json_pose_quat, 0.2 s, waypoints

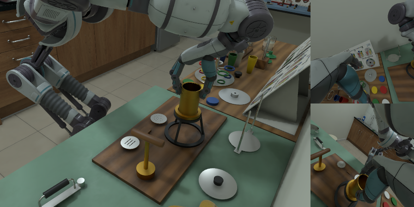R 708 -422 185, 0 0 -100, -98 19 0, 51, tips 22 23 153, 33 93 155, 9 96 154. L 683 -120 344, 0 0 -100, -100 0 0, 119, tips 22 14 152, 30 -130 154, 6 -130 154. Camera 740 -1087 556, -17 82 -55, 97 24 6
{"right": {"position": [0.708, -0.422, 0.185], "rotation": [0.000, 0.636, -0.772, -0.001], "gripper": 0.051, "thumb": [0.022, 0.023, 0.153], "index": [0.033, 0.093, 0.155], "middle": [0.009, 0.096, 0.154]}, "left": {"position": [0.683, -0.120, 0.344], "rotation": [0.000, 0.707, -0.707, 0.000], "gripper": 0.119, "thumb": [0.022, 0.014, 0.152], "index": [0.030, -0.130, 0.154], "middle": [0.006, -0.130, 0.154]}}

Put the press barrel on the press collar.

{"right": {"position": [0.707, -0.423, 0.183], "rotation": [0.000, 0.534, -0.845, -0.001], "gripper": 0.036, "thumb": [0.024, 0.050, 0.147], "index": [0.031, 0.078, 0.152], "middle": [0.008, 0.084, 0.151]}}
